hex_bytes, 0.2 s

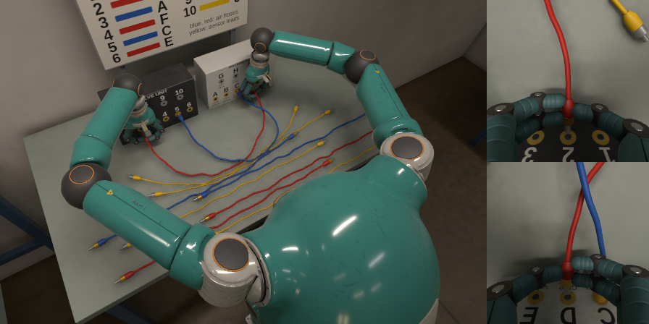R 63 809 838, -5 100 6, -81 0 -58, 7, tips 0 -13 129, 12 11 130, -12 11 131. L -286 810 626, -3 100 6, -88 0 -47, 7, tips 0 13 129, 12 -10 130, -12 -11 130. Base. Camera 850, 2 83 56, 100 -3 0

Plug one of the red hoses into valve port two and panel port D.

7BC7FC8107FE7AE7BEFFF8008008008008008008008008007BF8038027FF8017E6FFF800800800800800800800800800800800800
